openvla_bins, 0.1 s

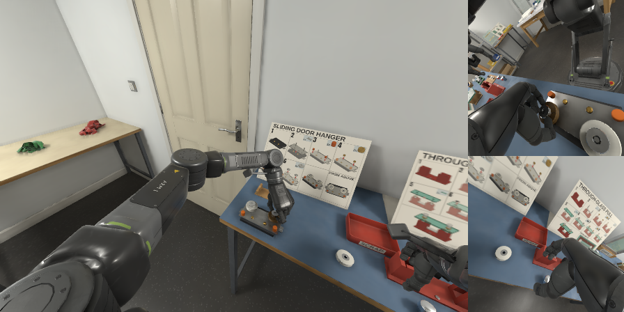R 412 271 382, 1 84 54, 68 -40 61, 59, tips 15 10 124, 23 84 125, 6 84 125, -10 40 67, -22 39 60. L 157 230 624, 1 84 55, -32 -52 79, 16, tips 17 -25 107, 17 -69 107, 6 -44 74, -10 -40 66, -21 -39 59. Base. Camera 577, -1 -84 -55

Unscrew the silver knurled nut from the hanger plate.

128 128 128 128 128 128 159 128 128 128 128 128 128 128 128 128 128 128 128 128 128 128 128 128 128 128 159 149 43 128 128 128 128 128 128 128 128 128 128 128 128 128 128 128 128 128 128
